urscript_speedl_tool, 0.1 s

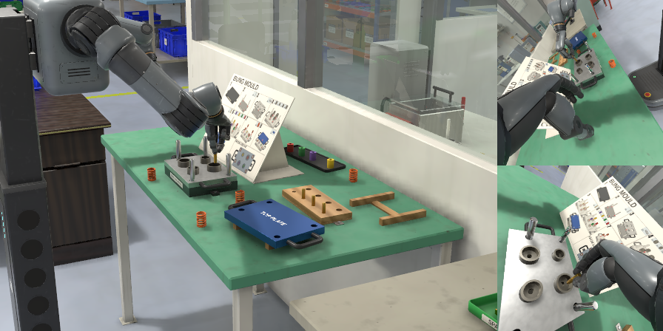R -108 709 2195, 0 100 0, 29 0 96, 0, tips 16 37 123, 24 56 125, 6 48 122, -13 42 57. L -333 636 2512, 0 100 0, -64 0 77, 61, tips 17 -8 124, 27 -85 125, 6 -86 125, -13 -40 67. Base. Camera 828, 0 33 94, 100 1 0

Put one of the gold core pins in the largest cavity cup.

speedl(in_tool([0.006, -0.002, 0.019, 0.01, 0.16, 0.00]), a=5) # right
rq_move(255) # right
set_thumb([0.000, 0.000, 0.000]) # right
set_index([0.000, 0.000, 0.000]) # right
set_middle([0.000, 0.000, 0.000]) # right
set_ring([0.000, 0.000, 0.000]) # right
speedl(in_tool([0.000, 0.000, 0.000, 0.00, 0.00, 0.00]), a=5) # left
rq_move(94) # left
set_thumb([0.000, 0.000, 0.000]) # left
set_index([0.000, 0.000, 0.000]) # left
set_middle([0.000, 0.000, 0.000]) # left
set_ring([0.000, 0.000, 0.000]) # left
set_base([0.000, 0.000, 0.00])
